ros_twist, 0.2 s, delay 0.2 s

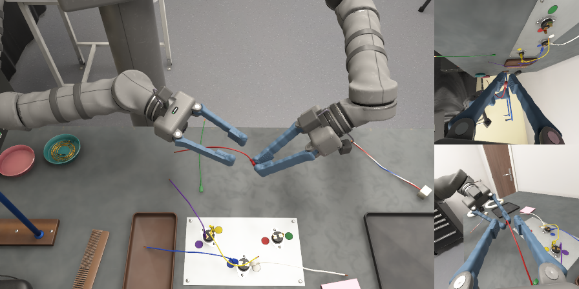R 551 126 167, 71 69 -16, 69 -72 -8, 36. L 586 176 132, -1 -82 -57, 94 -20 27, 7. Camera 950 -39 805, -54 17 -82, 30 95 0

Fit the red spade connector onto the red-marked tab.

right_twist: {linear: {x: 0.000, y: 0.000, z: 0.000}, angular: {x: 0.00, y: 0.00, z: 0.00}}
right_gripper: {position: 0.036}
left_twist: {linear: {x: 0.000, y: 0.000, z: 0.000}, angular: {x: -0.01, y: 0.00, z: 0.02}}
left_gripper: {position: 0.000}
